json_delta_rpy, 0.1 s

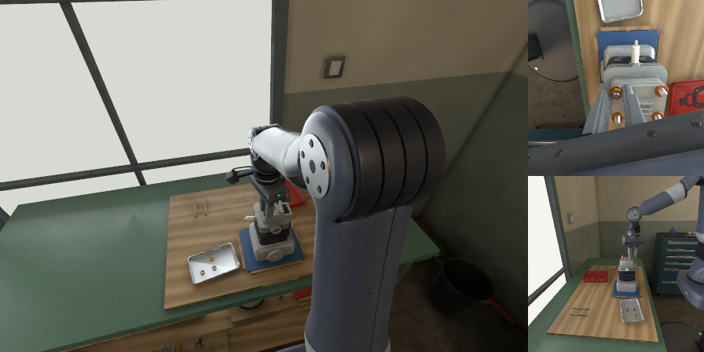R 467 16 235, -1 0 -100, 97 26 -1, 20. Base. Camera 23 133 757, 73 -18 -65, -24 -97 0

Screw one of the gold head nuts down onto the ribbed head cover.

{"arm": {"position": {"x": 0.4, "y": 0.4, "z": 0.7}, "rotation": {"roll": 0.0, "pitch": 0.0, "yaw": 12.6}, "grip": 0.25}}
